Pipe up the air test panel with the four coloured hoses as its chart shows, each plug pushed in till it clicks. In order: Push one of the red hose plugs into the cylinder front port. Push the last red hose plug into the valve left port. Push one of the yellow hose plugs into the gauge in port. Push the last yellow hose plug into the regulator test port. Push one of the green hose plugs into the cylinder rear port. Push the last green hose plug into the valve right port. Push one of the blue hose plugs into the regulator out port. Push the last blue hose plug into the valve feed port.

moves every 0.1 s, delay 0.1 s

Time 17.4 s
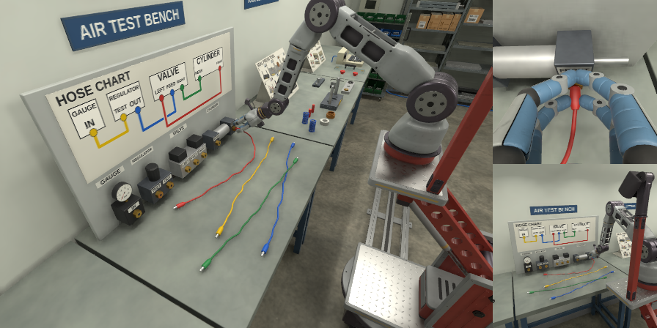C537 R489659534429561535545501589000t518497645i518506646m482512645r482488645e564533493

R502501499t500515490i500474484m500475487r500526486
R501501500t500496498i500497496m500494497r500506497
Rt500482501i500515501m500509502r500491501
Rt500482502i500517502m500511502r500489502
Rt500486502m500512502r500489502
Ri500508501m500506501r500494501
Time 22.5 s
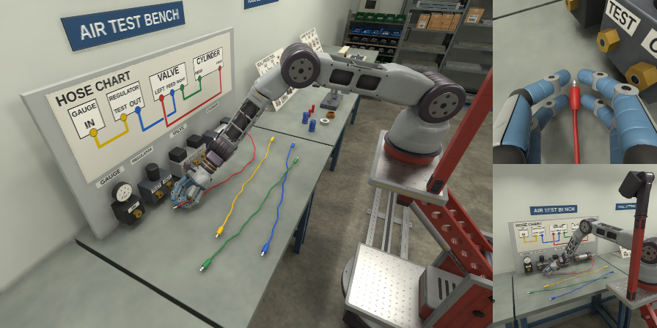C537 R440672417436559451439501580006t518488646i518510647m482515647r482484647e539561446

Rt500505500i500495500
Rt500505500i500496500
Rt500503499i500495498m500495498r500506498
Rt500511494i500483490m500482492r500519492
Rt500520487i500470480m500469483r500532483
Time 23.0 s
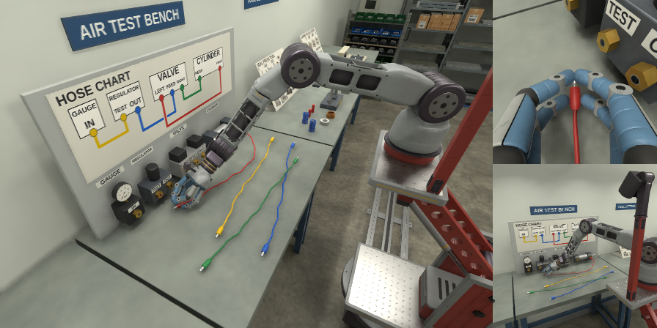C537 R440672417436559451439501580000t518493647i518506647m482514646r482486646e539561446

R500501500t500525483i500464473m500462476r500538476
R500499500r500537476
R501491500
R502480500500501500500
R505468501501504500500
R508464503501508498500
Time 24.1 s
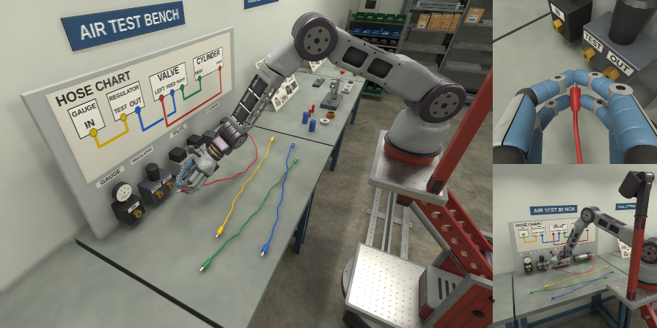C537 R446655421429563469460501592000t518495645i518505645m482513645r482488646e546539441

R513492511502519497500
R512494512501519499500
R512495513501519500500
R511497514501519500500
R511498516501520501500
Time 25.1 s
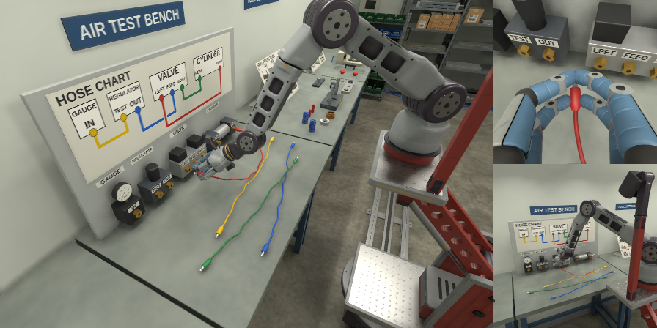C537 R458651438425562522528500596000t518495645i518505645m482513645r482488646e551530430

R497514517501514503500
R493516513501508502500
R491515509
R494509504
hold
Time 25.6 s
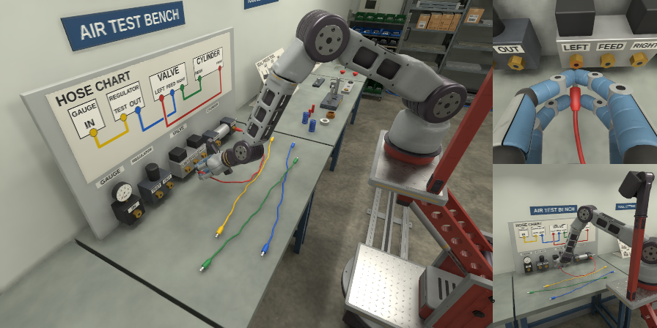C537 R456658446428559537546500589000t518495645i518505645m482513645r482488646e547538429

hold
hold
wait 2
R494501504500500499500
R489501508499500499500
R487501509
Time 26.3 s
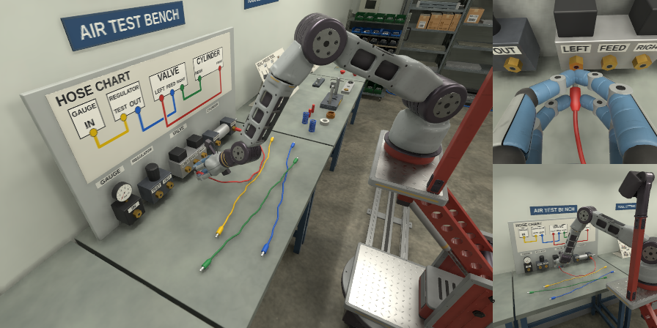C537 R454659447428559537546500589000t518495645i518505645m482513645r482488646e546540429

R489500507
R490500505
R492500505
R493500504
R493500504
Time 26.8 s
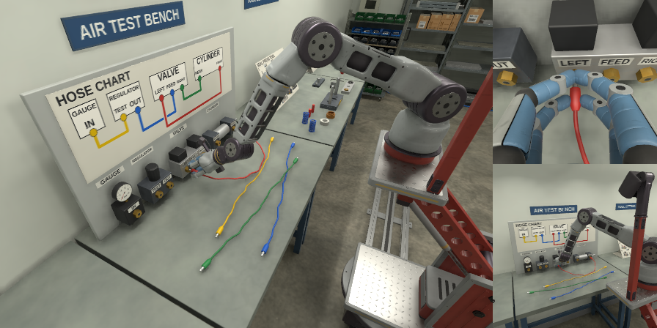C537 R449659450428560536546501589000t518495645i518505645m482513645r482488646e545542432

hold
hold
R498500501500500500500
hold
hold
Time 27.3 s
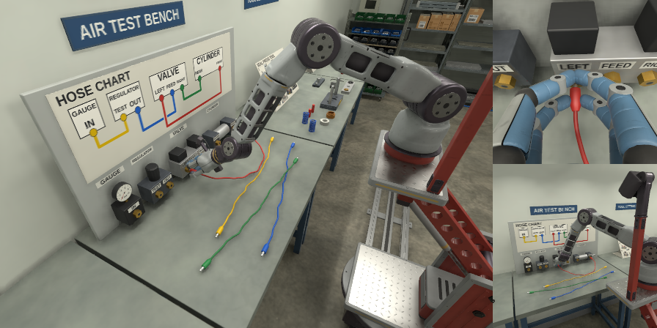C537 R448659451429560536546501589000t518495645i518505645m482513645r482488645e545543433

R495499503
R492499504501500501500
R490499505501500502500
R488498506501501503500
R489498506501501503500
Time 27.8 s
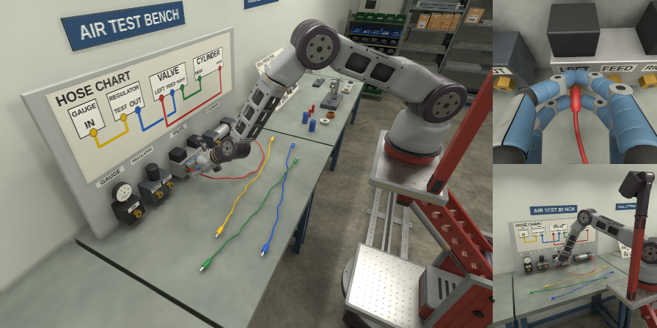C537 R446659452429560536546500589000t518495645i518505645m482513645r482488645e544544433

R492498504
R495499502r500536478
R498499501501500502500
R501499499
R503499498r500536477
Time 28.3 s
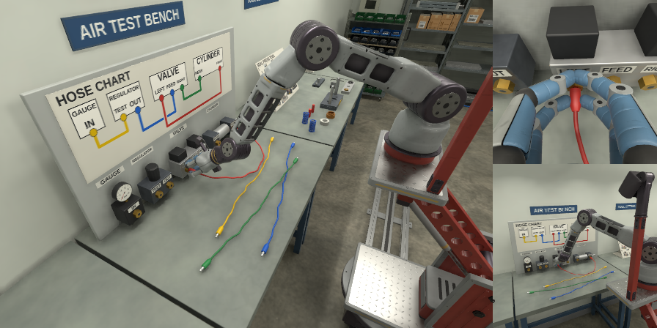C537 R446659452428558537546501589000t518495645i518504645m482513645r482488645e544544433

R503500498
R503500499
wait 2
R502500499t500520487i500469478m500466480r500533480
R501500500t500506495i500487491m500482491r500517491
Rt500489501i500510500m500502500r500497500
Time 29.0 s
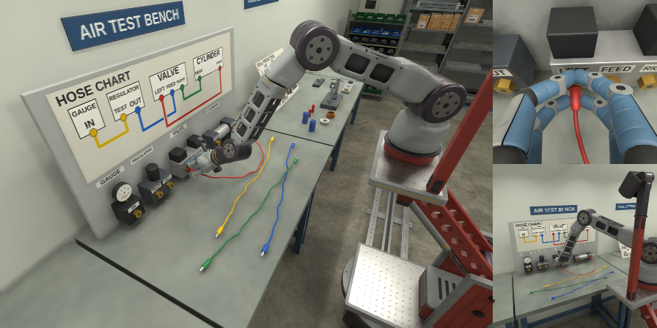C537 R447659452427557538546501589000t518495645i518504645m482513645r482488645e544544433

Rt500483502i500519502m500510501r500490501
Rm500511501r500489501
R500500499m500510501r500491501
Rm500504500r500496500
R500499499r500499500
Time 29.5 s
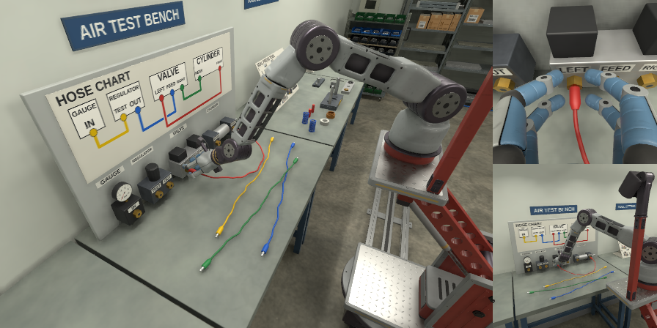C537 R447659451427558538546501589027t518478647i518521647m482523647r482477646e544544433

R504493498m500499500r500501500
R509485495500499500500
R514478490500495499500
R516477485500491498500
R514483482500487497500
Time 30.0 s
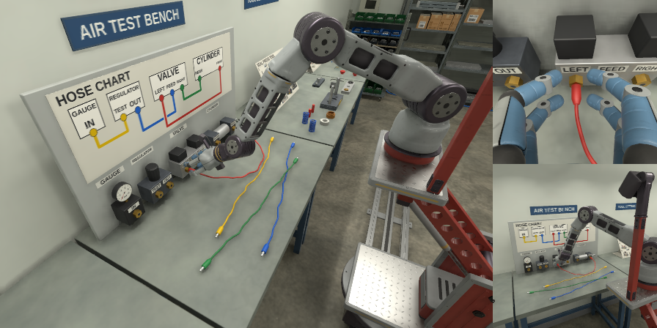C537 R450654449426558535544500590029t518477647i518523647m482523647r482477646e547538432

R511493481500484496500
R510498481499483495500
R510497480499482495500
R509497481500482495500
R509497481500482496500
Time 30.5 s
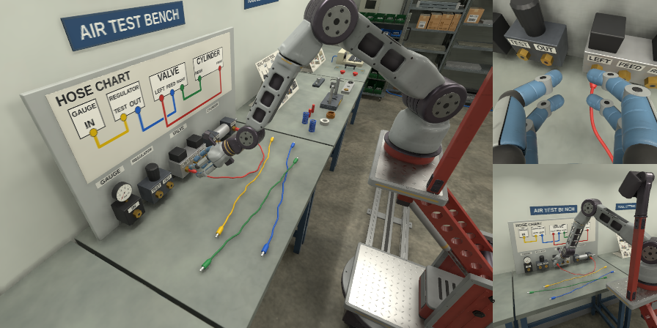C537 R456649438424563514517498599029t518477647i518523647m482523647r482477646e552528434

R509498480499482496500
R509498480499482496500
R509499481499482496500
R510501481499481497500
R510502480499481498500
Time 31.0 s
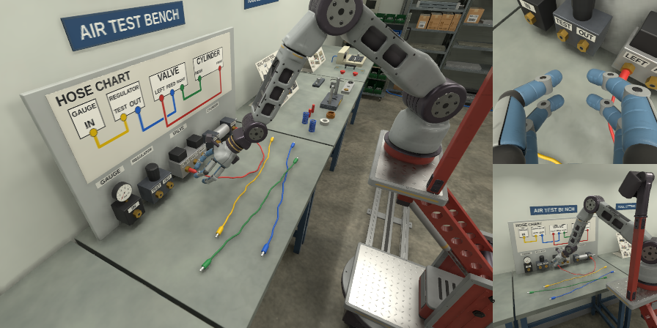C537 R461648427428568490485498599029t518477647i518523647m482523647r482477646e555523436

R510502480498481498500
R510503480498481499500
R510505480498481500500
R510506479498481501500
R510507480498481501500
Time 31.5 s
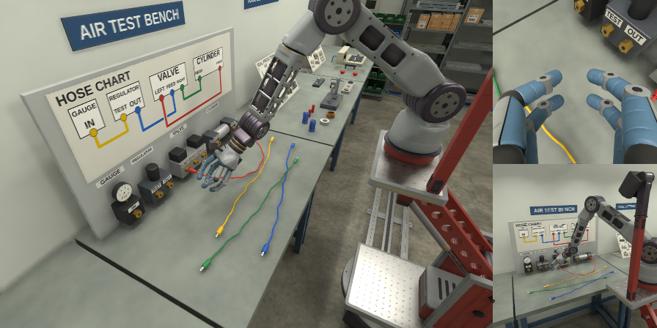C537 R467649416437569466453501588029t518477647i518523647m482523647r482477646e554524439

R511509481497482502500
R511509481497482503500
R510509480497482503500
R510509480497482503500
R511510481496482502500
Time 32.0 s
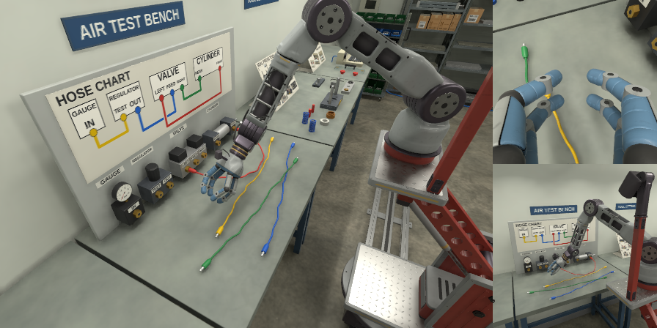C537 R473653405449565444427501568029t518477647i518523647m482523647r482477646e551530441

R510510482496482502500
R510509483497483502500
R509508484497485503500
R507506488498488502500
R504504492499492501500
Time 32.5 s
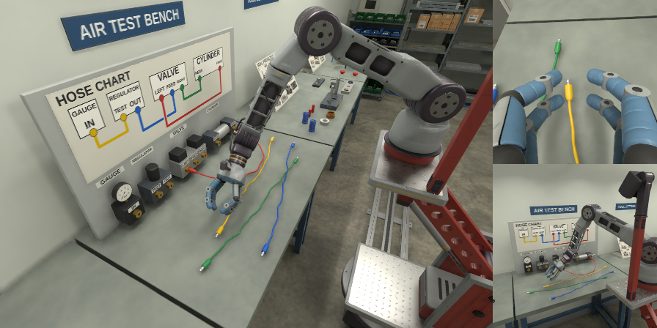C537 R479658395466560428410501543029t518477647i518523647m482523647r482477646e546538441

R502502496499496501500
hold
hold
hold
R498507495t500502500i500498500m500498500r500501500
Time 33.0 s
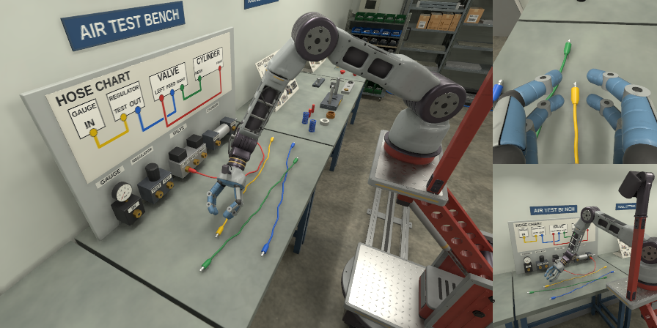C537 R480659393471558424407500536029t518477647i518523647m482523647r482477646e545540441

R496515490t500506500i500494500m500495500r500505500
R496522488500501500500t500505500
R497523490m500496500r500505500
R498522493500501500500t500506498i500491497m500491498r500508498
R498518497t500502500i500498500m500499500r500501500
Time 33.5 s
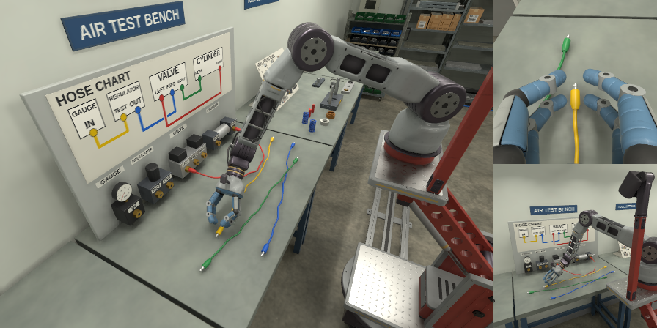C537 R479667389470559425407500537019t518482647i518518647m482519647r482482646e543547438

R500511499t500504500i500496500m500497500r500503500
R500504500t500503501i500498501m500497501r500500501
Rt500504500i500496500r500499500
Rt500505500i500495500m500501500
Rt500505500i500495500m500501500r500499500
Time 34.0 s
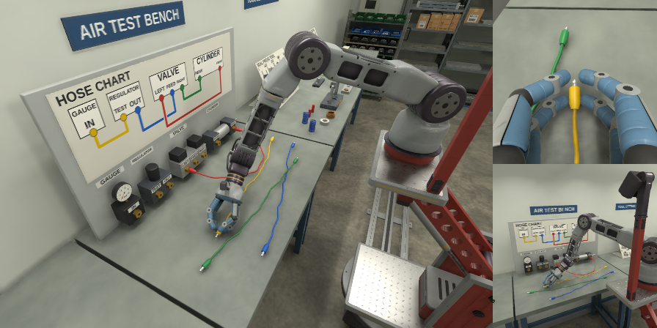C537 R478672388470558425407500537007t518488647i518512646m482514647r482484647e541552437

Rt500505500i500495500
Rt500505500i500495500
Rt500504498i500495497m500494498r500506498
Rt500512493i500482490m500481492r500519492
Rt500522487i500469480m500467483r500532483
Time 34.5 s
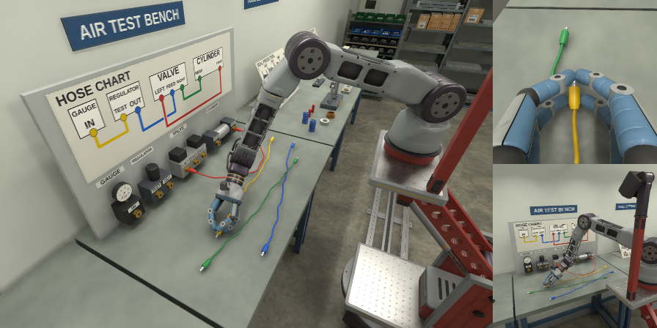C537 R478672388470558425407500537000t518494647i518507647m482514646r482484646e541552437

Rt500527482i500463473m500461475r500538476
R500500500t500526483
R500492500
R499483500500501499500i500463474m500463476r500537477
R495475499501506499500
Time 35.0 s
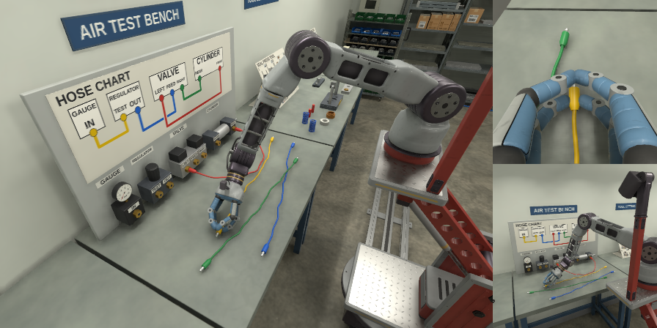C537 R478670388470559425407500538000t518496645i518505645m482511645r482487645e541551437

R490474498502511499500
R487479497502515499500
R485486498502517498500
R484490498502518498500
R483490497502519498500
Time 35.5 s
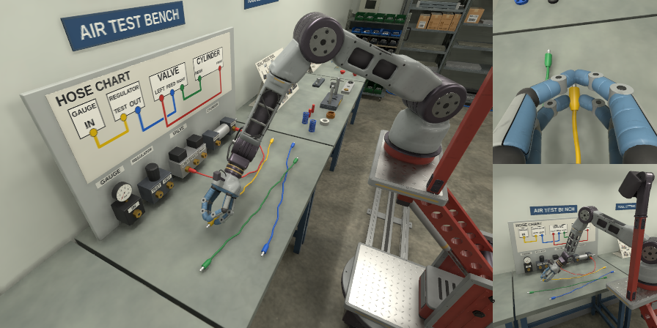C537 R472660387455561435419501558000t518496645i518505645m482511645r482487645e546540433

R483490497502519498500
R483489497503519498500
R484491498503519498500
R483491497502518499500
R483492498502518499500
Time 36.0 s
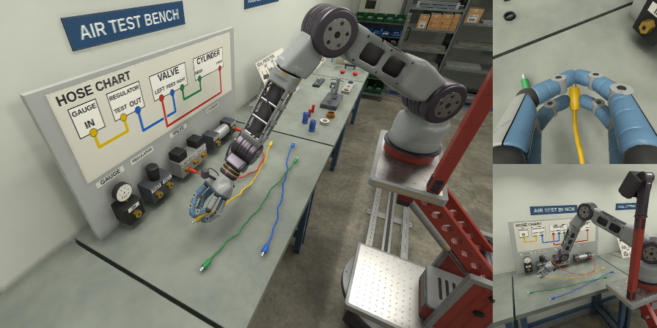C537 R462655387439566456443502582000t518496645i518505645m482511645r482487645e550534425

R482493498502519499500
R482494497502519500500
R483496497501518501500
R484497497501517501500
R484498498501516501500
